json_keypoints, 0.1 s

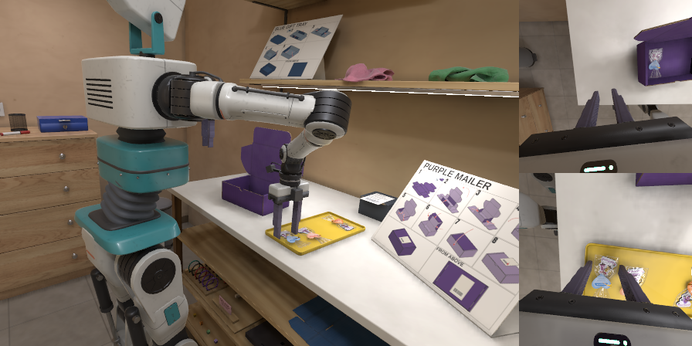R 358 -306 16, 0 0 -100, 98 -19 0, 63. L 459 240 210, 0 0 -100, 0 -100 0, 30. Base. Camera -373 -859 459, 71 66 -26, 69 -72 5
{"right": {"points": [357.9, -306.6, 135.9, 317.1, -298.6, 15.9, 398.8, -314.0, 15.9]}, "left": {"points": [459.8, 239.5, 330.3, 459.3, 214.8, 210.3, 459.5, 264.7, 210.4]}, "base": [0.0, 0.0, 0.000]}

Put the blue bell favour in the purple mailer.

{"right": {"points": [357.5, -307.2, 135.2, 319.3, -299.3, 15.2, 396.1, -313.7, 15.2]}, "left": {"points": [460.2, 239.5, 330.1, 459.6, 214.8, 210.1, 459.9, 264.7, 210.2]}}
